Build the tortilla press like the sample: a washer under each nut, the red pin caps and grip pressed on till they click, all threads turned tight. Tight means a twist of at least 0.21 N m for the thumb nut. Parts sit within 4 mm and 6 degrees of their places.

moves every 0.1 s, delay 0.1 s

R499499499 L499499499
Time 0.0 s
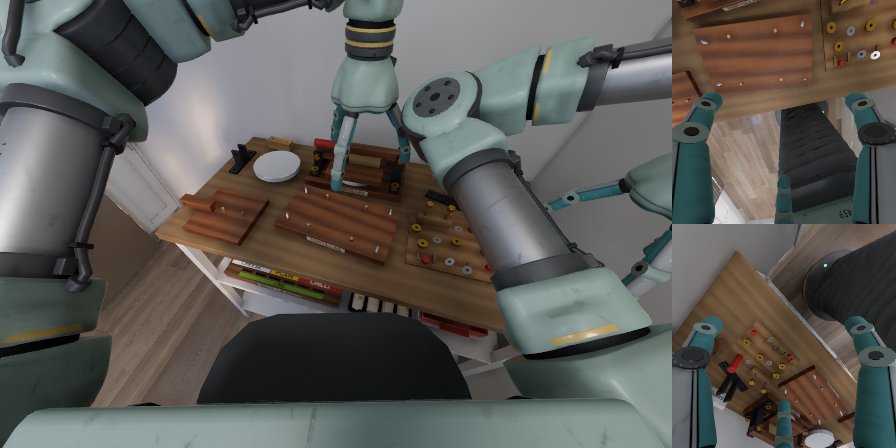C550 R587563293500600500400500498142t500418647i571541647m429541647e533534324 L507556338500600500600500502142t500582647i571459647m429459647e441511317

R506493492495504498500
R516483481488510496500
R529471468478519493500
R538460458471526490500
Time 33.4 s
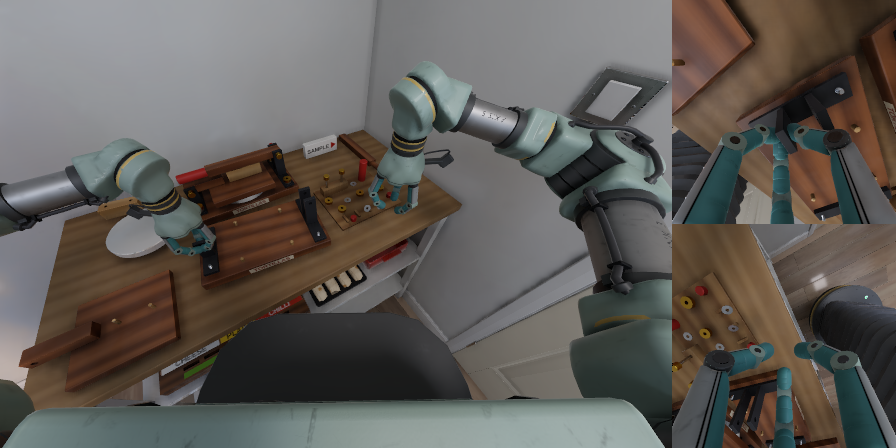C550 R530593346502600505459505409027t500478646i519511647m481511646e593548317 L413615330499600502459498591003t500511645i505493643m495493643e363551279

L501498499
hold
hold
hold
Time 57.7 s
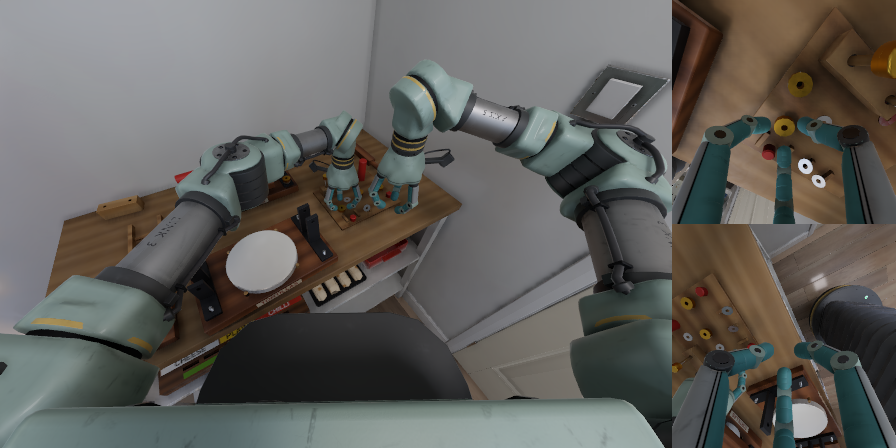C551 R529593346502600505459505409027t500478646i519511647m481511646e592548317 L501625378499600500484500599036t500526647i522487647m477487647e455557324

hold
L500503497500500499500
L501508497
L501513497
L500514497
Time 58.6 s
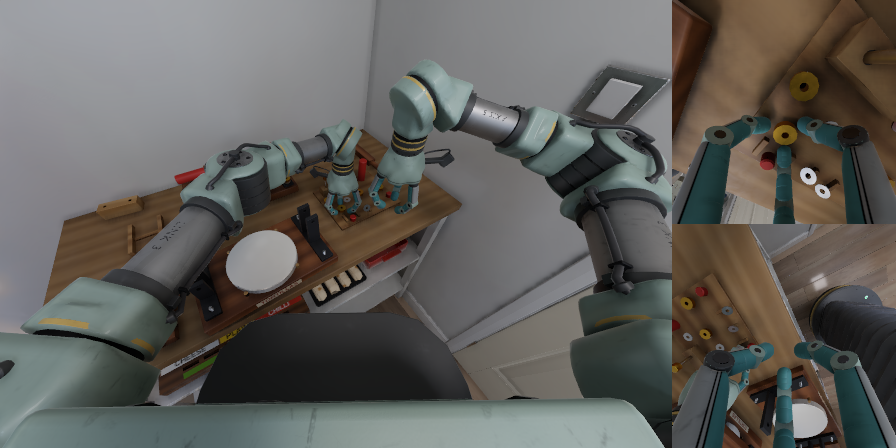C551 R529593346502600505459505409027t500478646i519511647m481511646e592548317 L501630378500600500485500599036t500526647i522487647m477487647e456560324

Lt500496500i497502500m504502500
Lt500495500i496502500m505503500
Lt500495500i496503500
Lt500495500i496503500m505503500
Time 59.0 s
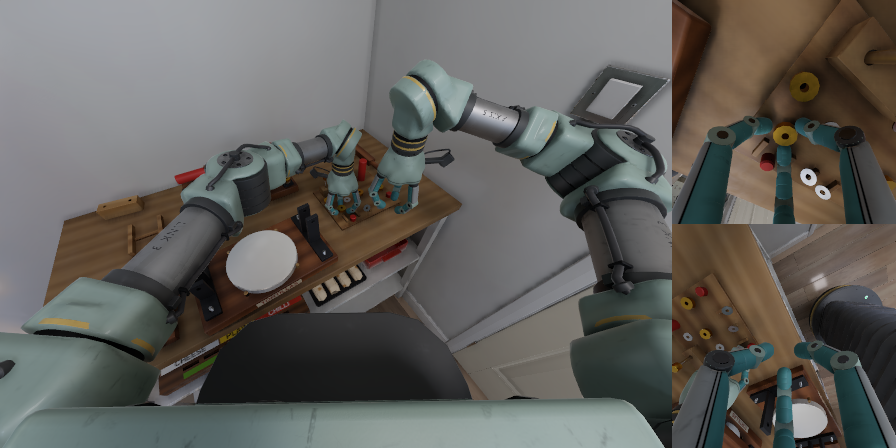C551 R529593346502600505459505409027t500478646i519511647m481511646e592548317 L501631378500600500485500599029t500522647i520488647m481489647e456560324

Lt500495500i496503500m504502500
Lt500496498i495503498m506503497
Lt500493496i491505495m510506494
Lt500492495i488506493m512507493
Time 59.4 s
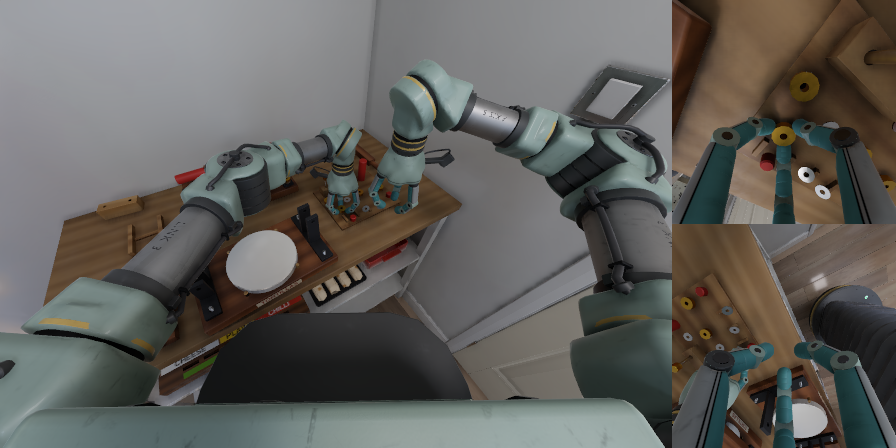C551 R529593346502600505459505409027t500478646i519511647m481511646e592548317 L501631378500600500485500599023t500520647i517490647m483490647e456560324

hold
Lt500492497
hold
Li489506494
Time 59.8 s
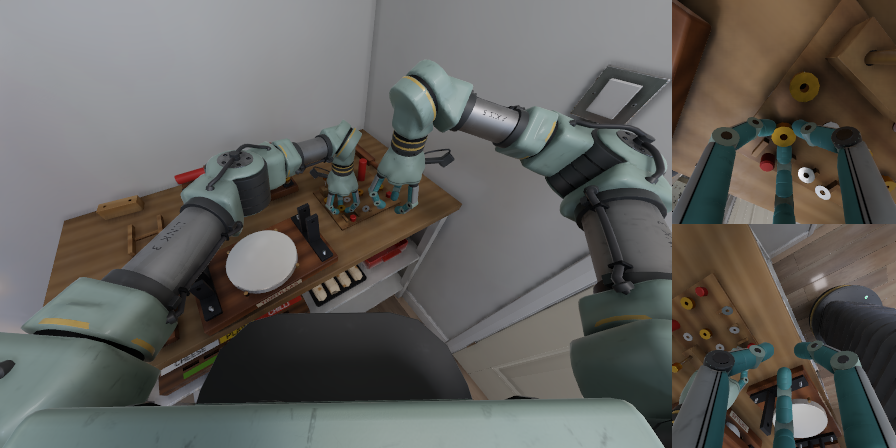C551 R529593346502600505459505409027t500478646i519511647m481511646e592548317 L501631378500600500484500599022t500519646i517491646m484491646e456560324

Lt500491496i488506494m512506494
hold
Li488507494
Rt500499501 Lt500490496m513507494
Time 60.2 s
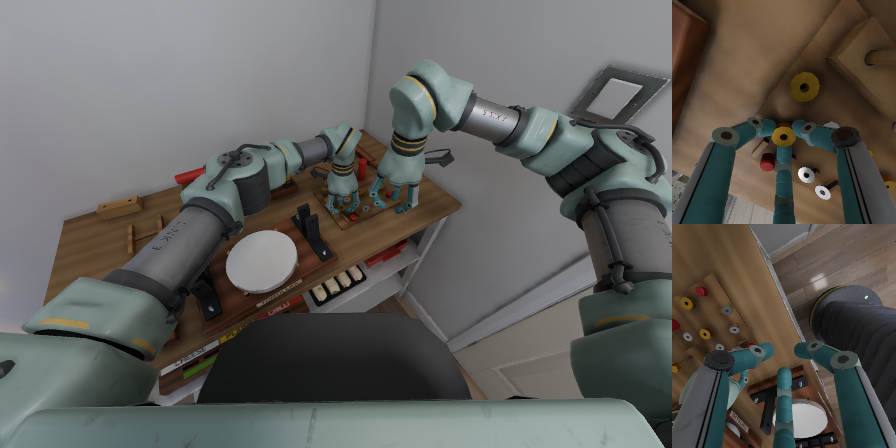C551 R529593346502600505459505409028t500478646i519511647m481511646e592548317 L501631378500600500484500599021t500519646i517491646m484491646e456560324

Rt500491504i508504503m492504503
Rt500472506i524514505m476514506 Li487507494
Rt500455503i541523503m459524503
Rt500454497i544525497m456525497
Rt500465494i532518494m468518494
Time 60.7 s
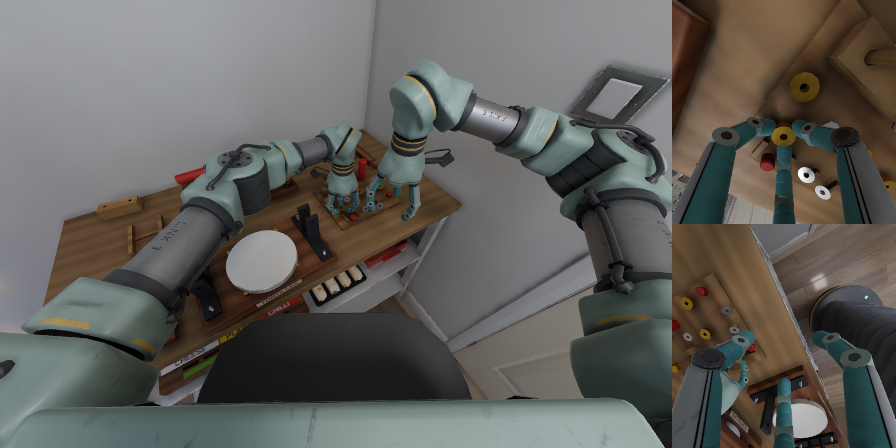C551 R529593346502600505459505409094t500444652i547527652m453528652e592548317 L501631378500600500484500599021t500519646i517491646m484491646e456560324

Rt500481495
hold
hold
R516498505500504500500t500502500i499499500m501499500 L499492498
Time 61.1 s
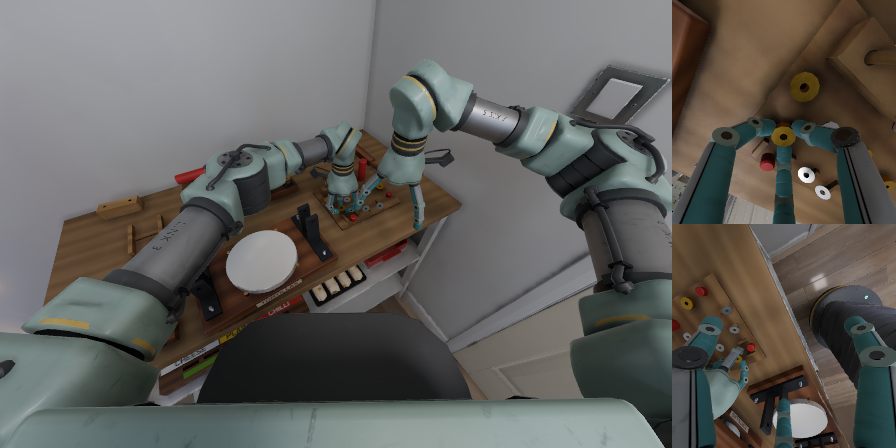C551 R529593346502600505459505409142t500418646i571540647m429541647e592548317 L501631378500600500485500599021t500519646i517491646m484491646e456560324

R534498512500508500500t500516500i491495500m509495500 L499484498
R555498520499513501500t500514500i489494500m511494500 L499471498
R566498524499515501500t500511500i490495500m510495500 L499462498i486508493m514507493
R568498525499516501500t500505500i490495500m509495500 L499458498t500490495i486508492
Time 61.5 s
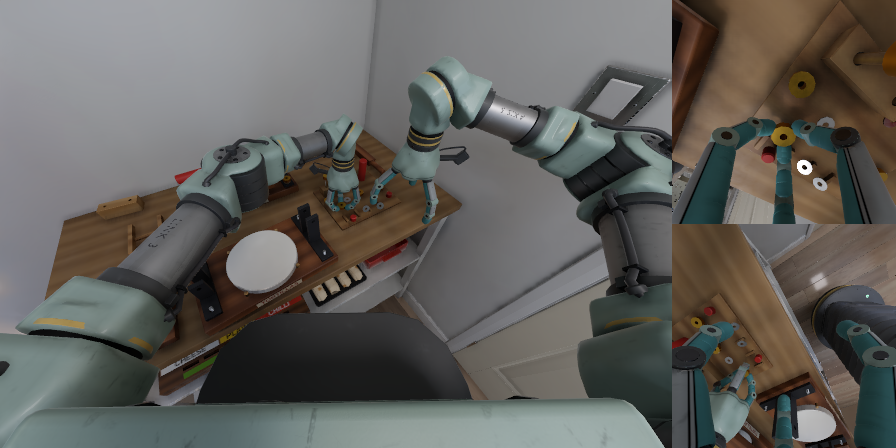C551 R540593350501600504451504413124t500431647i561535647m439535647e598548314 L501626378500600500485500599021t500519646i517491646m484491646e455558324

R565498524499516501500t500504500i490494500m510494500 L498460498i485508492m514508492
R556498521500514500500t500504500i490494500m510494500 L498472498t500489495
R547498517500512500500t500505500i490494500m509494500 L498484498m515508492
R531498511t500507500i490494500m510494500
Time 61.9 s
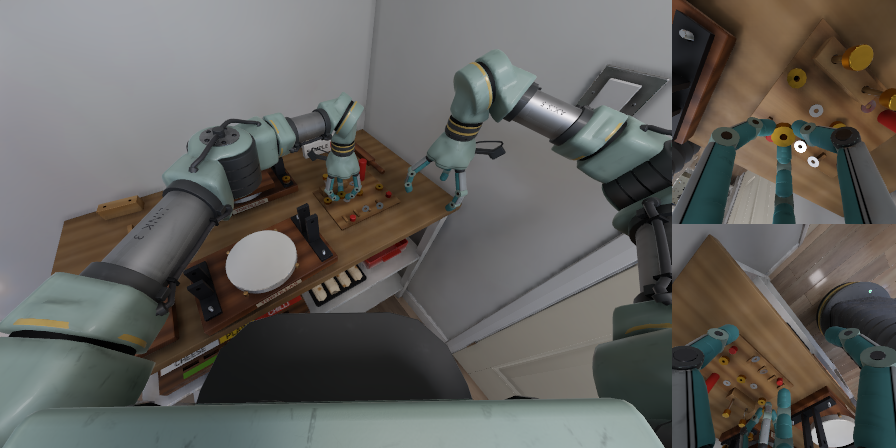C551 R559593358500600502438502422104t500436647i550529647m450529647e607547307 L501615378500600500484500599021t500519646i517491646m484491646e453551325

Rt500508500i490494500m510494500
Rt500509500i490494497m510495498
Rt500509500i490494492m510494493
Rt500509500i490494489m510494490
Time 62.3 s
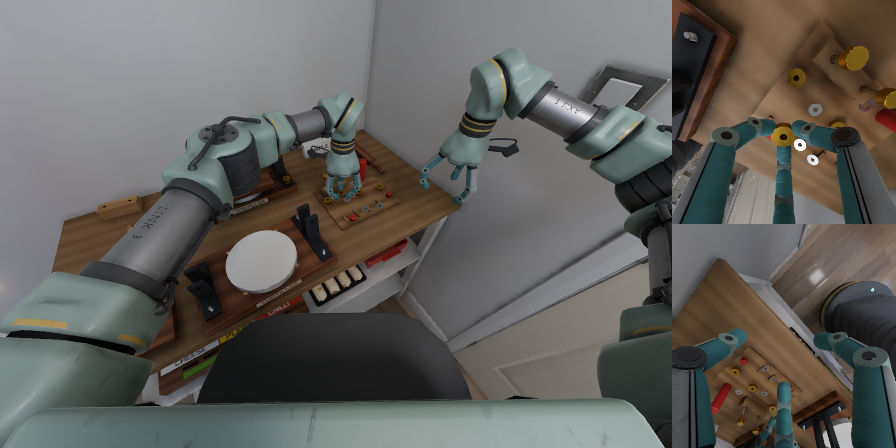C551 R566593360501600502434502425079t500446647i538522645m461522646e610546305 L501614378500600500484500599021t500518646i517491646m484491646e453550325

Rt500508500i490494489m511494488
Rt500511493i490494493m510495492
Rt500512489i491495496m509495495
R498498498t500512487i496498498m507496498
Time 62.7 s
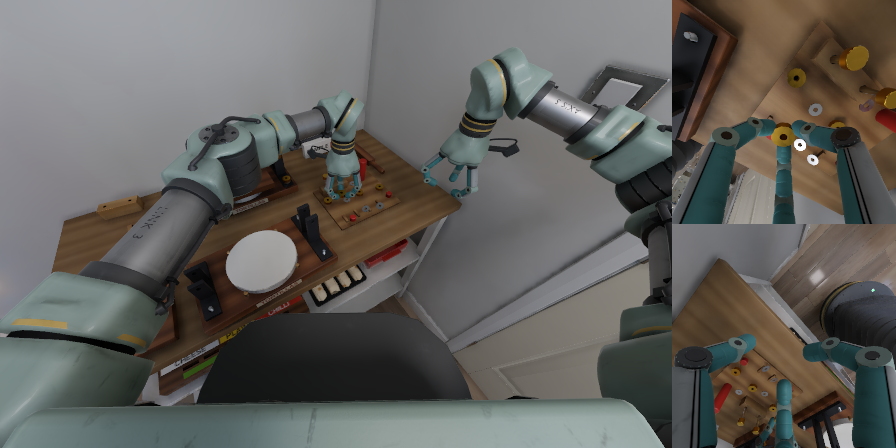C551 R566593360501600502434502425051t500459644i525515634m474515634e610546305 L501614378500600500484500599021t500518646i517491646m484491646e453550325

Rt500512491i496498499
Rt500509496i498499500
Rt500507499
Rt500505500
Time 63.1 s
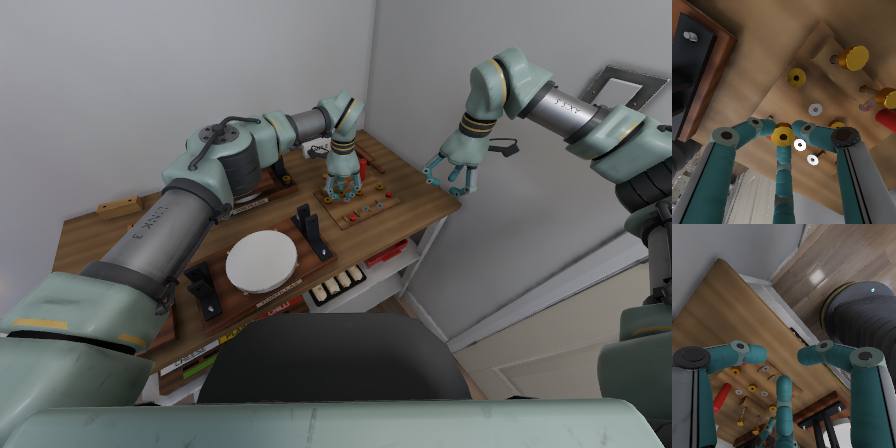C551 R566592360501600502434502425034t500472633i521512632m480512632e610546305 L501614378500600500485500599021t500518646i517491646m484491646e453550325

Rt500498501i493496496m507496496
Rt500502500i499500500m500500501
Ri501500501m499500501
Rt500503499 B499501503
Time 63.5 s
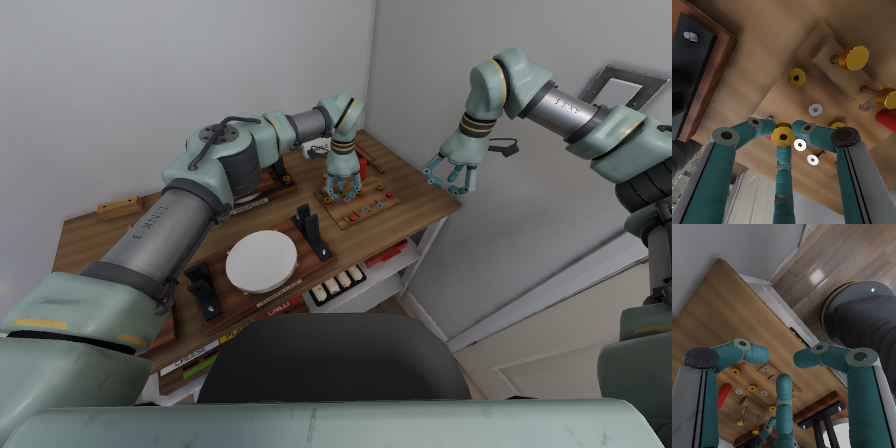C551 R566592360501600502434502425028t500474633i518510631m482510631e610546305 L501614378500600500485500599021t500518646i517491646m484491646e453550325

Ri502501501 B497502514
R498498498 B495504529
B492506544
R496497498 B489508556
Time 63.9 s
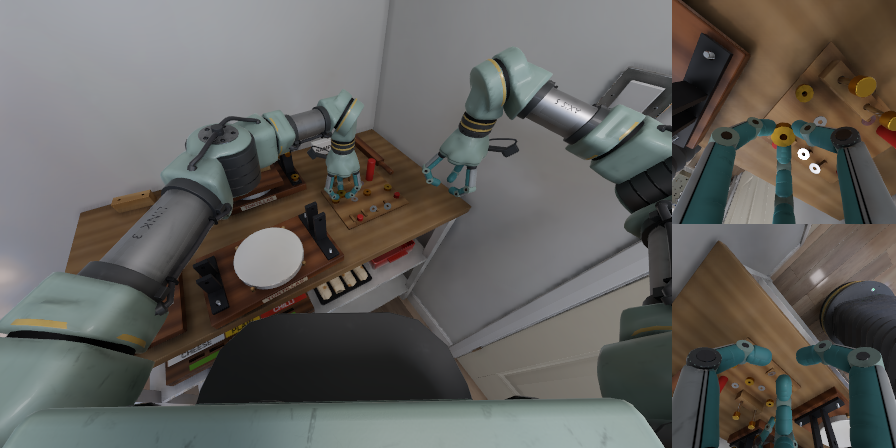C551 R565593360501600502434502425030t500477633i520512633m480511633e610546303 L500614378500600500484500599021t500518646i517491646m484491646e454550326

B487510566
B486511572
B485511576
B485510576
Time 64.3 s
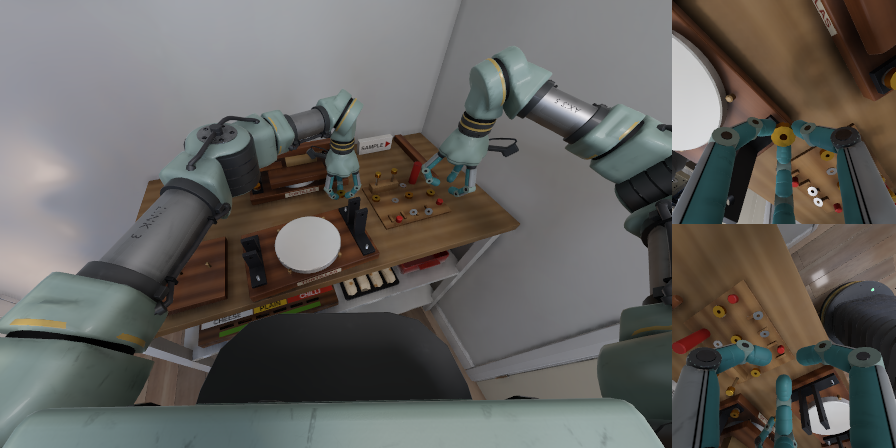C551 R565592360501600502434502425030t500477633i520512633m480511633e613546303 L501614378500600500484500599021t500518646i517491646m484491646e456550327

L500498497 B486510572
B488509565
B490508555
B492506543
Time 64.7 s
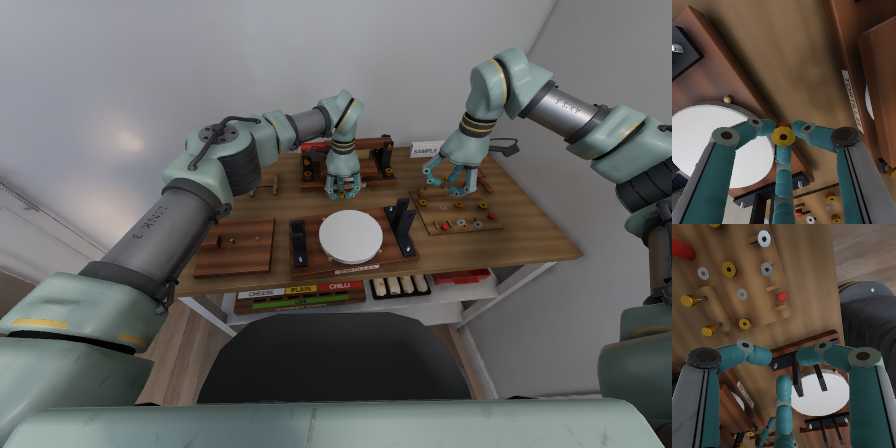C551 R566592360501600502434502425030t500477633i520512633m480511633e612546303 L501614378500600500485500599021t500518646i517491646m484491646e456550326

B495505528
B497502513
hold
hold
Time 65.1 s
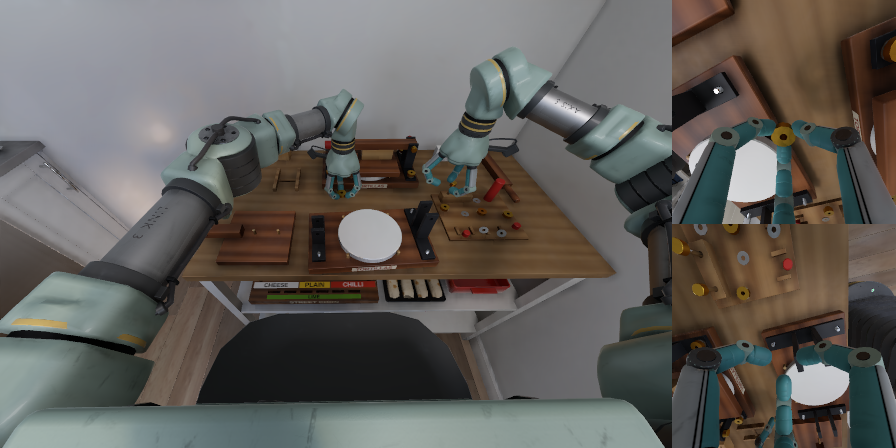C551 R566592360501600502434503425030t500477633i520512633m480511633e611546305 L501614378501600500485500599021t500518646i517491646m484491646e454550325

hold
hold
hold
R513504504500504500500
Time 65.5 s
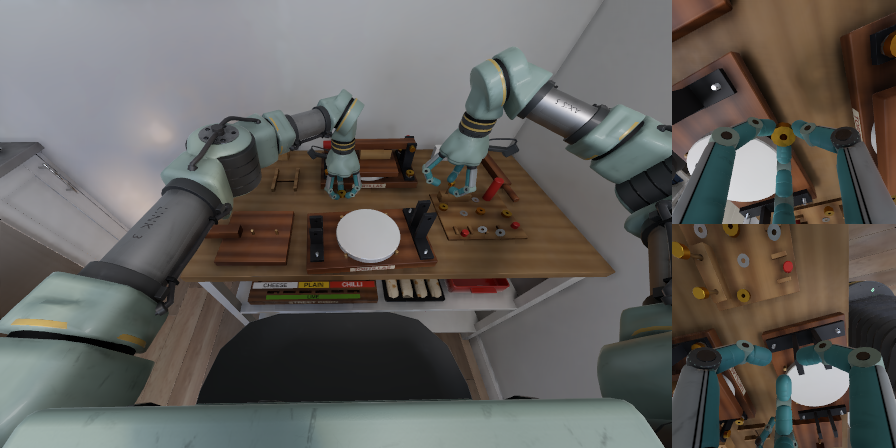C551 R565593360501600502434502425030t500477633i520512633m480511633e609546305 L501614378500600500485500599021t500518646i517491646m484491646e453550325

R530511511500507500500 L499498497
R551519519499512500500
R563524525499515501500
R571526528499517501500 Lt501489495i485509491
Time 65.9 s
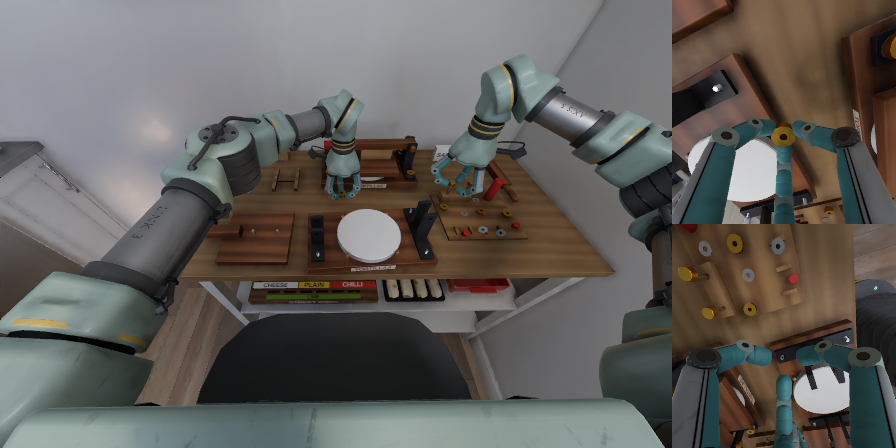C551 R575596364501600502428502430030t500477633i520512633m480511633e612548304 L501614378500600500484500599021t500518646i517491646m484491646e453550325

R571529528499517500500
R560536523499515500500
R544545516500511499500
R526554509
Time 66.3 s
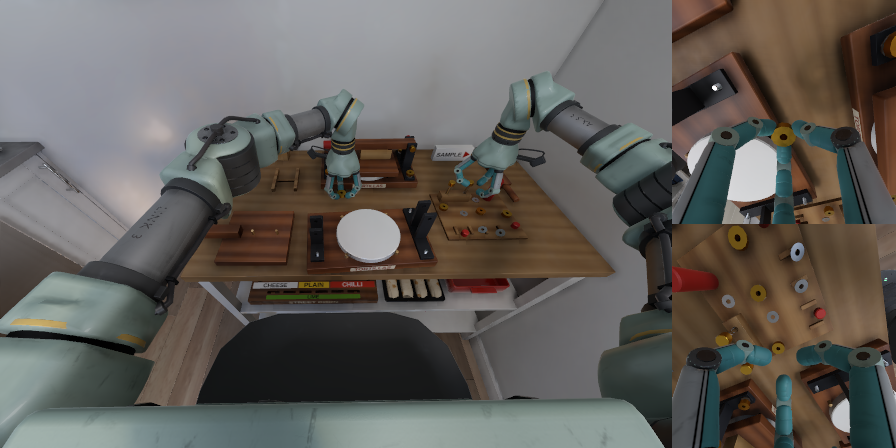C551 R596606373499600500417499444030t500477633i520512633m480511633e612551303 L501614378500600500484500599021t500519646i517491645m484491646e453550325

R512557503
R504554500
R500546499
R499530498
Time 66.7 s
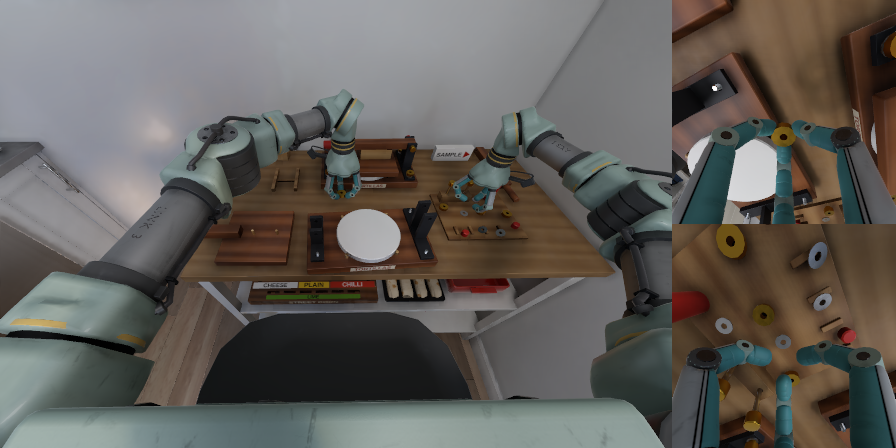C551 R601624375500600500415500447030t500477633i520512633m480511633e610560304 L501614378500600500484500599021t500519646i517491645m484491646e453550325

hold
R499505498
hold
hold
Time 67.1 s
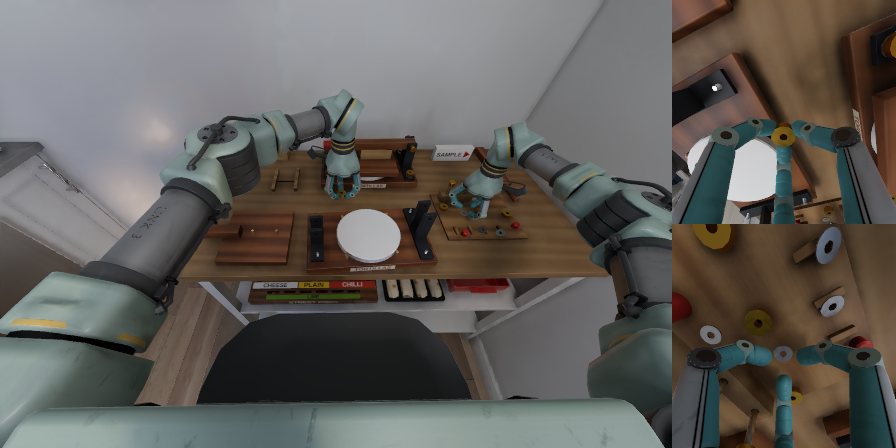C551 R601630375500600500415500447030t500477633i520512633m480511633e610564304 L501614378500600500484500599021t500519646i517491645m484491646e453550325

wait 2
R498500499500501500500
R498502500
R498505500
R498506500
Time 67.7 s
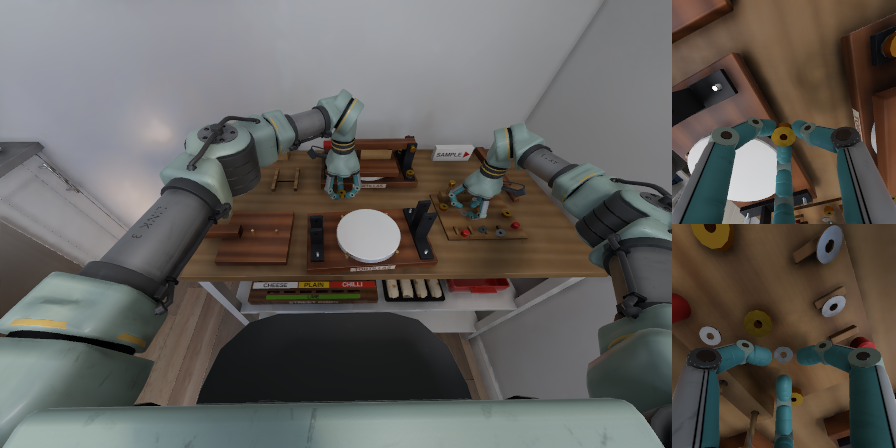C551 R601630375500600500415500448030t500477633i520512633m480511633e609565304 L501614378500600500484500599021t500519646i517491645m484491646e453550325

R499506499
R499506499
R499506498500500500500
R498506498
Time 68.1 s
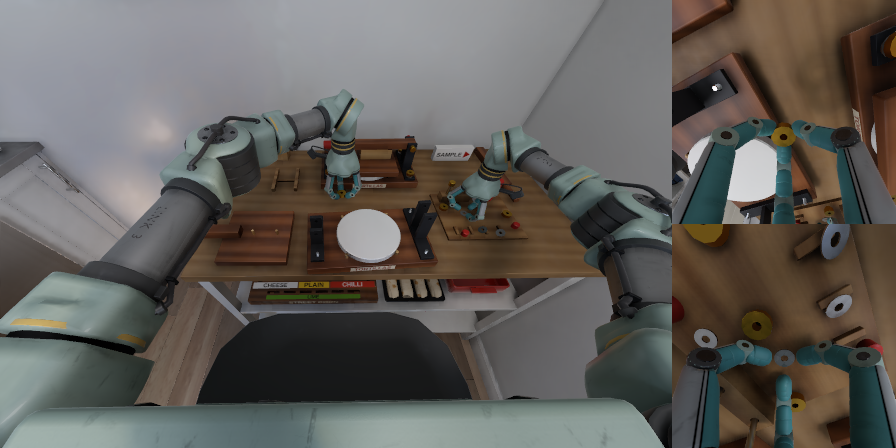C551 R601633375500600500415500448030t500477633i520512633m480511633e608566304 L501614378500600500484500599021t500519646i517491645m484491646e453550325

R498505498
R499503498
R499498498
Rm499501500
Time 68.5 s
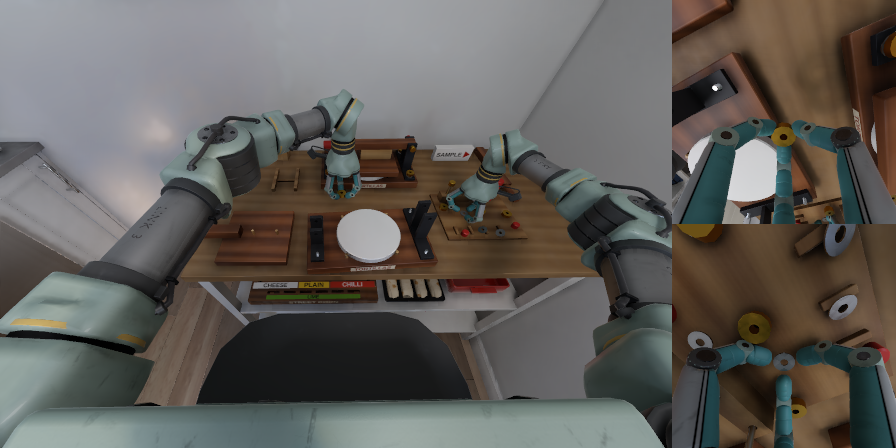C551 R600635375500600500415500448030t500477632i520512632m480511632e608567305 L501614378500600500485500599021t500519646i517491645m484491646e453550325

hold
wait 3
Rt500502500i499499500m501499500
Rt500505500i496498500m504498500
hold
